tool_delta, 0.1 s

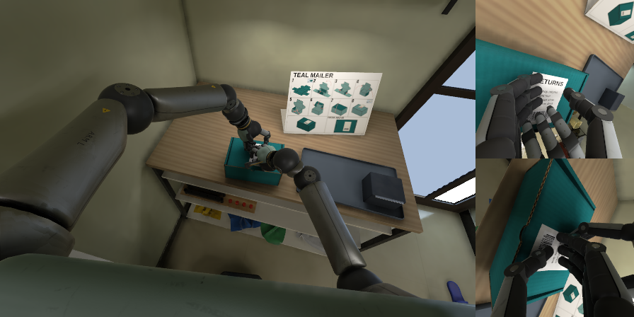R 84 668 478, -26 76 60, -30 -65 70, 6, tips 0 -11 144, 23 12 146, 0 12 147, -23 12 146. L 95 657 541, 48 88 8, 87 -48 7, 34, tips 0 23 145, 23 -28 147, 0 -28 146, -23 -27 147. Base. Head 6 54. Camera 1620, 0 82 58, 100 0 0

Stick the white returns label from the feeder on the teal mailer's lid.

R499494506501500500518t500481505i500500500m500500500r500500500 L502504492501499500502t500500500i500498500m500499501r500506498 B500500500 E499500
